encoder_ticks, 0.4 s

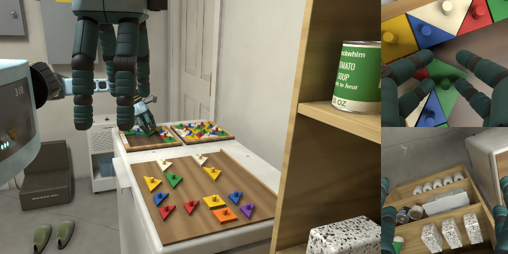R joints -17 137 46 90 136 -105 -57, 406 -266 399, 0 0 -100, 0 100 0, 112, tips 19 -66 131, 19 66 131, -19 66 131, -19 -66 131. L joints 121 118 -118 87 -91 68 -121, 335 653 42, 42 -1 -91, -2 -100 0, 22, tips 19 19 131, 19 -19 131, -19 -19 131, -19 20 131. Torso joints 682. Base. Camera 473 -575 473, 4 95 -32, 100 -3 2
1852,3608,2572,3070,3601,850,1400,112,19,-66,131,19,66,131,-19,66,131,-19,-66,131,3424,3393,708,3038,1009,2816,666,22,19,19,131,19,-19,131,-19,-19,131,-19,20,131,682,0,0,2048

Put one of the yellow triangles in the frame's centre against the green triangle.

1852,3609,2572,3067,3601,848,1399,112,19,-66,131,19,66,131,-19,66,131,-19,-66,131,3428,3396,743,3055,1002,2857,676,22,19,19,131,19,-20,131,-19,-20,131,-19,19,131,681,0,0,2048
